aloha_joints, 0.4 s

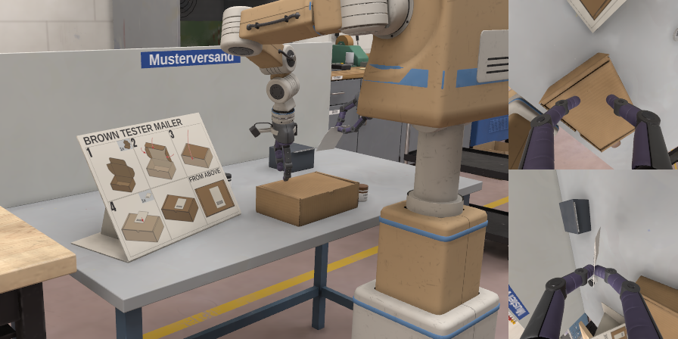R joints 80 48 -115 111 -16 -46 -53, 502 -246 195, 72 15 -68, -70 11 -71, 0, tips 0 -5 146, 0 7 146. L joints 81 14 -107 88 -57 -13 -48, 408 92 127, 15 -18 -97, 86 -46 21, 39, tips 0 28 146, 0 -28 147. Torso joints 639. Base. Camera -740 1231 548, 72 -65 -25, -67 -75 2
[1.410, 0.251, -1.876, 1.536, -0.996, -0.235, -0.832, 0.31, 0.000, 0.028, 0.146, 0.000, -0.028, 0.147, 1.400, 0.843, -2.007, 1.930, -0.280, -0.803, -0.932, 0.00, 0.000, -0.005, 0.146, 0.000, 0.007, 0.146, 0.639, 0.000, 0.000, 0.000]

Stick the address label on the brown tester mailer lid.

[1.370, 0.251, -1.787, 1.343, -0.992, -0.049, -0.747, 0.31, 0.000, 0.028, 0.146, 0.000, -0.028, 0.147, 1.347, 0.642, -1.942, 2.037, -0.453, -1.026, -0.757, 0.00, 0.000, 0.008, 0.139, 0.000, -0.008, 0.139, 0.638, 0.000, 0.000, 0.000]
